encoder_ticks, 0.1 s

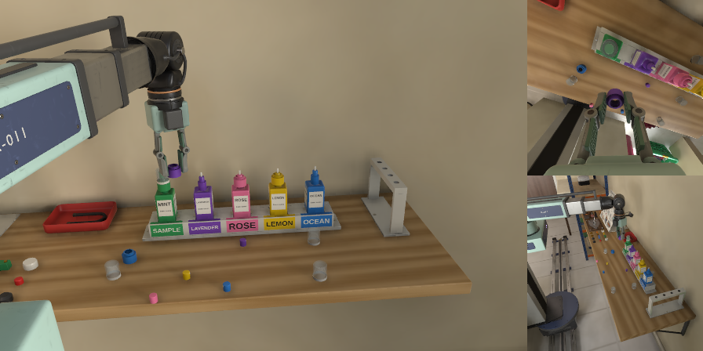R joints 17 93 77 77 0 -93 -42, 636 -180 194, 0 0 -100, 42 -91 0, 28. Torso joints 702. Camera -198 -315 530, 91 -5 -40, -7 -100 -3
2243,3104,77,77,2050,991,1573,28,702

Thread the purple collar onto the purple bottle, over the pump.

2251,3113,88,88,2049,981,1184,0,702
